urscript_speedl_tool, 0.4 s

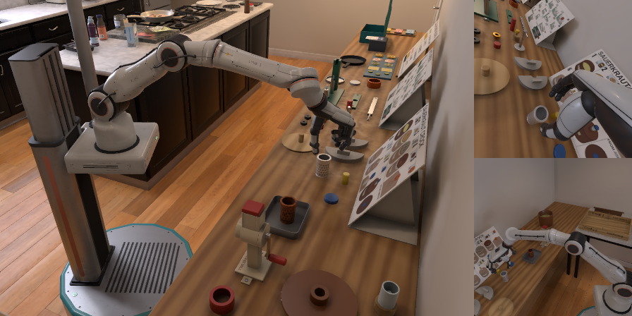R 311 668 1140, 1 100 0, 92 0 38, 75, tips 21 18 177, 34 115 178, 9 115 178, -14 57 94, -31 55 85. Base. Camera 789, 0 53 85, 100 0 0

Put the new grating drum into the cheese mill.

speedl(in_tool([0.014, -0.014, 0.082, 0.00, 0.00, 0.00]), a=5)
rq_move(144)
set_thumb([0.000, 0.013, 0.000])
set_index([-0.001, -0.017, 0.000])
set_middle([0.000, -0.017, 0.000])
set_ring([0.000, 0.000, 0.000])
set_little([0.000, 0.000, 0.000])
set_base([0.000, 0.000, 0.000])
